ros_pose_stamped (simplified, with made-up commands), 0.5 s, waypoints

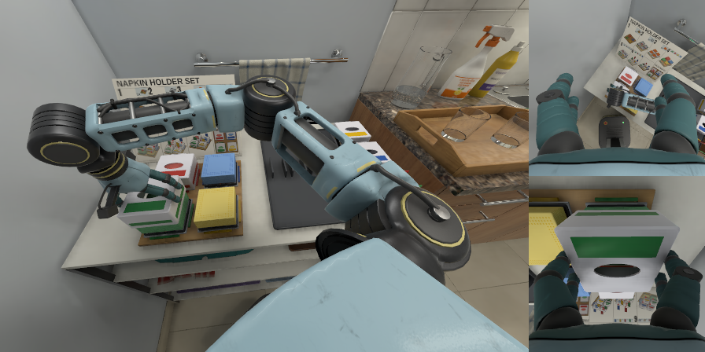R 495 -7 136, 19 -13 -97, 57 82 0, 112, tips 19 -65 130, 19 67 130, -19 65 131, -19 -64 131. L 445 31 610, 64 -7 -77, -4 -100 6, 112, tips 19 66 131, 19 -66 131, -19 -66 131, -19 66 131. Base. Head -41 49. Camera 112 -52 503, 49 -44 -75, -66 -75 0
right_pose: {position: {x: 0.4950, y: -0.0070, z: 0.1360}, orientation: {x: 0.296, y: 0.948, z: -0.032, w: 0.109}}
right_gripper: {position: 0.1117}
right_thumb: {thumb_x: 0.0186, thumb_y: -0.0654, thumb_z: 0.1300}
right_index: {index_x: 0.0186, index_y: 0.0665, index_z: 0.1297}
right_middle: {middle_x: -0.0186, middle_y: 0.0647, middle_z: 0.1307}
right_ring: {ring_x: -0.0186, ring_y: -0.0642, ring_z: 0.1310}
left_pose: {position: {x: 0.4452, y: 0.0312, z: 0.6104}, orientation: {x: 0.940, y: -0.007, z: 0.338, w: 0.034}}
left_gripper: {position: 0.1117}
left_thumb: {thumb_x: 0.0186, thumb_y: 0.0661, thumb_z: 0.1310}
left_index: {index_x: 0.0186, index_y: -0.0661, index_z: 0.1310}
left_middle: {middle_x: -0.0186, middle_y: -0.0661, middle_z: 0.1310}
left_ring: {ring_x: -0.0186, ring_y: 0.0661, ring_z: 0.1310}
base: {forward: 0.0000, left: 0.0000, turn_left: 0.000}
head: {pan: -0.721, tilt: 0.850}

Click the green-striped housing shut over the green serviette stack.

right_pose: {position: {x: 0.4948, y: -0.0077, z: 0.1218}, orientation: {x: 0.296, y: 0.948, z: -0.032, w: 0.109}}
right_gripper: {position: 0.1010}
right_thumb: {thumb_x: 0.0186, thumb_y: -0.0414, thumb_z: 0.1350}
right_index: {index_x: 0.0186, index_y: 0.0285, index_z: 0.1347}
right_middle: {middle_x: -0.0186, middle_y: 0.0247, middle_z: 0.1347}
right_ring: {ring_x: -0.0186, ring_y: -0.0252, ring_z: 0.1350}
base: {forward: -0.0001, left: 0.0000, turn_left: 0.000}
